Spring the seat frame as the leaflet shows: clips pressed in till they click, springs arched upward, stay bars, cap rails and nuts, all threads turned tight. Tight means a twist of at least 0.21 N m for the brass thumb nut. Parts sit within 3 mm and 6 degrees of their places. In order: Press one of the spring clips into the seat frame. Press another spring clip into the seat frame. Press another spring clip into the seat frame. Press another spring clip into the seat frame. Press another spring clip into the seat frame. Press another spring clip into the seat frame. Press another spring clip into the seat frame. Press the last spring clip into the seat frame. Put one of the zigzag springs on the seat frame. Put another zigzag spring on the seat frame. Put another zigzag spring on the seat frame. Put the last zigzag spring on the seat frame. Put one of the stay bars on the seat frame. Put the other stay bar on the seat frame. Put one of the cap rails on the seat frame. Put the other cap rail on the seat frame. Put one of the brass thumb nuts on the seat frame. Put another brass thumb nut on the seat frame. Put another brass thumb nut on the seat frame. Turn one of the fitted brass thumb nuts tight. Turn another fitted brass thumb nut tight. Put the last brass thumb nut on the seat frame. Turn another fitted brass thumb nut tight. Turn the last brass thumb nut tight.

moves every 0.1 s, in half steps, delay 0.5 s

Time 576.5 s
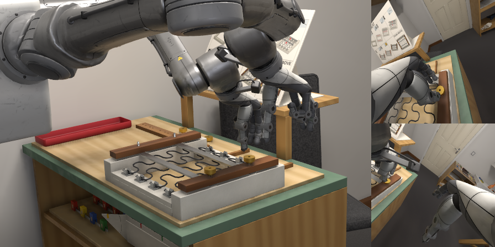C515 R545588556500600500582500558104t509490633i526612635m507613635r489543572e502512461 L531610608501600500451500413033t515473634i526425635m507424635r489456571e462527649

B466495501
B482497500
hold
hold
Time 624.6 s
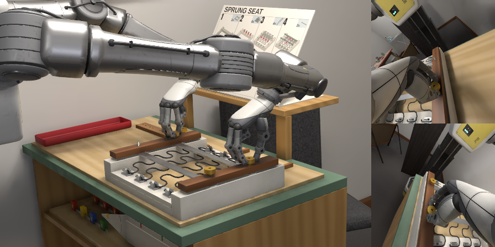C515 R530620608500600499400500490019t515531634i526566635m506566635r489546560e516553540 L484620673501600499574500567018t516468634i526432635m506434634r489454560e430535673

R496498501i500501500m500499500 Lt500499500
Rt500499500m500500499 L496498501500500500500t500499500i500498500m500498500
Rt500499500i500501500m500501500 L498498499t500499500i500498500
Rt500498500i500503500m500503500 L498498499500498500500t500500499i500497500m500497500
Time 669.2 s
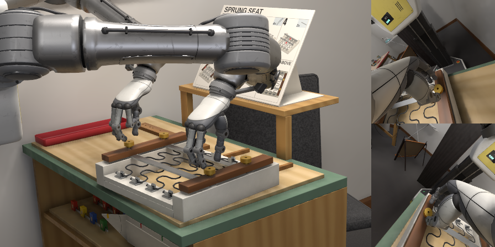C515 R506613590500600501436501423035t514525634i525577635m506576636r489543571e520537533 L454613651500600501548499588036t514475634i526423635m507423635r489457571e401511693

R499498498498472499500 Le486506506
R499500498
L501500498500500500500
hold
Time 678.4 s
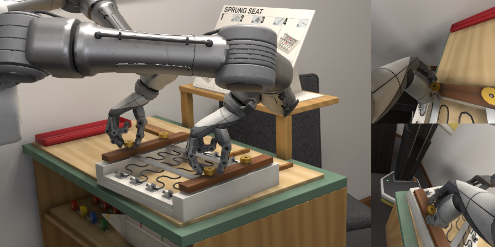C515 R507619590500600501400500500030t515527634i526574636m507574635r489544571e521542514 L454619651500600501600500500030t515472634i525426635m507427635r489456571e419518683

R498498499498388499500 L498500501498386499500e427486538
R499498498499386498500 L498500499498386499500
R499498498499394498500e491460541 L499500498499394498500e440466521
R499498498499432498500 L499498498499432498500
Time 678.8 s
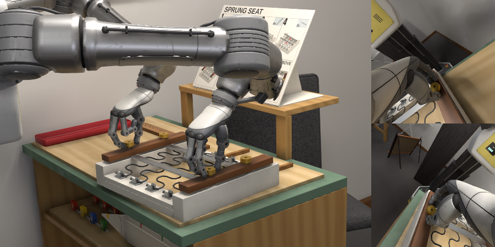C515 R506619590500600501432501426030t515527634i526574636m507574635r489544571e519539533 L453619651500600501568499574030t515473634i525426635m507427635r489456571e407518691

R499498498498472499500 L499496498499472498500
hold
Rt500502500i500497500m500499500 Lt500498500i500501500m500501500
Rt501505500i500494500m500495500 Lt501495500i500504500m500504500
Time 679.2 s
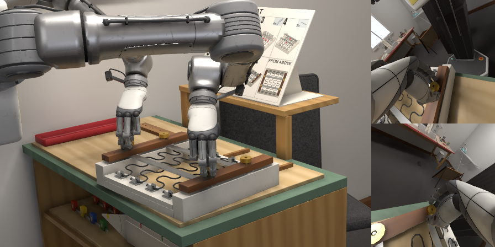C515 R506619590500600501505501400030t515527634i526574636m507574635r489544571e518532542 L453619651500600501495499600030t515473634i525426635m507427635r489456571e393512698

Ri500494500 L496498499i500504500
Rt501505500i500494500m500495500 Lt501495500i500504500m500504500
Rt500499500i500499500m500495500 Lt500501500i500504500m500499500
Rt500504499i499496499m500498499 Lt500501500i500504500
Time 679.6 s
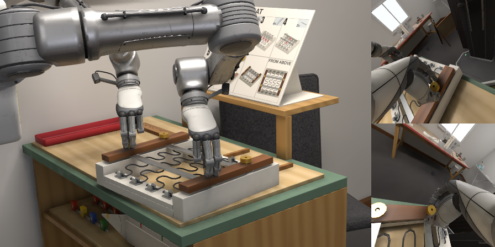C515 R506619590500600500518500402030t515527634i526573636m507574635r489544571e517531544 L454619651501600500482500598029t515472634i525426635m507427635r489456571e391511698

Rt501512497i499493498m500496498r500500498 Lt500499500i500499500m500501500
Rt501515496i499492497m500495497r500500497 Lt501491498i499502499m500504499r500500499
Rt501514496 Lt501487496i499505498m500506498r500500497
Rt501514496i498491498m500493498r500500497 Lt501489497
R499498498500508500500t501514496i498491498r500500497 L499498498500508500500t501489497m499506498r500500497
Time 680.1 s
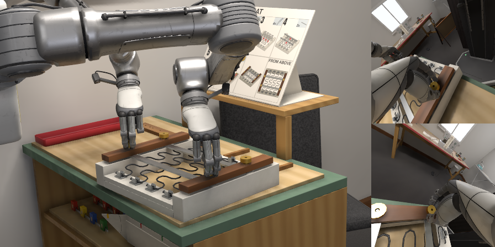C515 R506619590500600500517500402021t515531634i526568636m507568635r489544571e517531544 L453619651501600500482500598023t515470634i526432636m507429635r489456571e391511698

R499498498501546498500t501514497r500500497 L499498498502546501500t501487497i499506499m499507498r500500497e528532495
R498498499500586500500t501514496r500501497 L499498498502586501500t501486496i499506498r500500497e554544486
R498500499502608501500t501515496r500501497 L499500498500608500500t501485496i499506498m500508497r500500497e574542473
R499500498502612501500t501517495i498489497m499492497r500501497 L499498496499612502500t501483495i499507498r500499497
R499498498502612501500t502518494i498488496m499491496r500501497 L499498496501612502500t501481494m500509496r500499497e583528457
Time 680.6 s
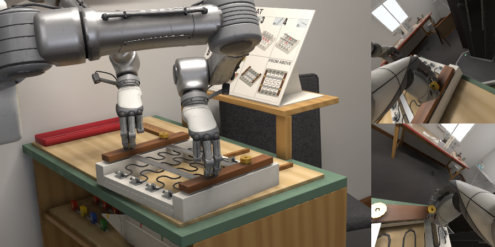C515 R506619590500600500517500401019t516533634i526568636m507568635r489544567e517531544 L453619651501600500483500599020t516467634i525432635m507430635r489456569e391511698

R498498499502612501500t502519494 L499498498502614501500t501481494i499507498r500499497e580514452
R498498499502612501500t502519494i497488496r500501498 L497498497502614501500t501480494
R498498499502612501500t501519494r500501499 L497498497502614501500t501481494r500499498e558502456
R498498499502612501500t501519494 L497498497502614501500t501480494m500508497
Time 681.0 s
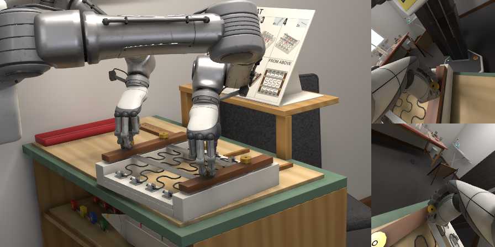C515 R506619590501600500456500410019t516533634i526568636m507568636r489545563e519538537 L453619651501600500543500590019t516467634i525433635m506431635r489456565e403518694

R498498499502612499500t501519494 L497498497502614501500t501480493r500498499e542488462
R498498499502612499500t501519494 L497498497502612501500t501480493
R498498501502604499500t501514496i498491497m500494498 L494498498502606501500t500485496i499505499m500506498
R498498501504566501500t500505499i499497499m500498499 L494498498502570501500t500495499i500502499m500502499r500501500
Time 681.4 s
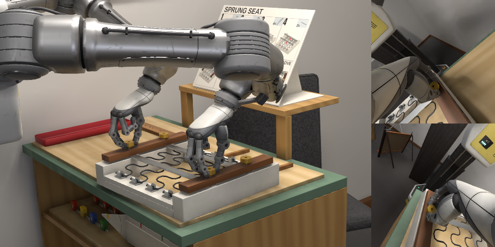C515 R506619590500600499404500471018t516533634i527568636m506567635r489546561e521542520 L454619651501600499595500530019t516467634i525434635m506431634r489455562e416520686

R498498501502524499500t500499500i500501500m500501500 Lt500501500i500500499m500500499
R498498501502504499500 Li500499500m500499500
Rm500501500 Lt500501500
Rt500500499i499500500m500501500 Li500499500m500499500
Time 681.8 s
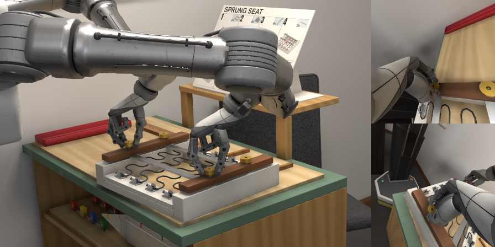C515 R506619590500600499413501550018t516533634i526568636m506567635r489546560e519541499 L454619651500600500588500452018t516467634i526433635m506431635r489453560e421518680

Rt500498500i500502500m500503500 Lt500502500i500497500m500497500
Rt499495500i499506499m500505500r500499503 Lt500502500i500497500
Rr500498506 Lt500503499m500499500
Rt500498500i499503499r500497507 Lt500502500i500498500r500501502
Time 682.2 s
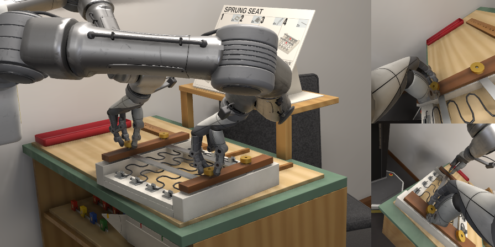C515 R506619590500600500425500566022t515531634i527570636m506568635r489546560e519541496 L454619651500600500576500435022t515470634i526432635m506430635r489454560e422517680

R498498501498492499500i500499500m501501500r500498507 L498498499500494500500t500501500i500498500m500499500r500501506e503498497
R496498501498454499500r500499505e508506546 L498498501499456498500r500501507e499504502
R496498501500412500500 L498498501499412498500r500501506
R497496503500392500500 L497498503500390500500r500501505e482518520
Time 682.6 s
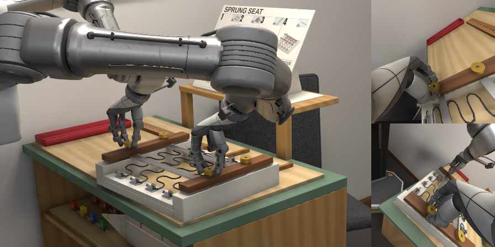C515 R506619590500600501425500566028t515528634i526573636m506572635r489546562e519541496 L454619651500600500576500435027t515472634i526429635m506427635r489454560e422517680

R497494503498388499500r500500501 L495498503498388501500i500499501m500500501r500501504
R496494501498386499500 L496496501498388499500e464510531
R494496498499386498500 L496496499498386499500
R494496498497386497500 L496496499498386499500e445504541
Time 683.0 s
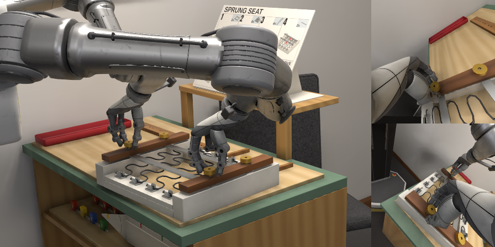C515 R506619590500600500412500548030t515527634i526574635m507574635r489543570e520542504 L454619651501600500588499452030t515473634i526427635m506427635r489455566e421518681

R496496499497386497500 L496498499498386499500
R498498501496386499500e488472580 L496500501498386499500e430494543
R498500499498386499500 L496500501498386499500
R496498499499386498500 L498500499498386499500e427474531
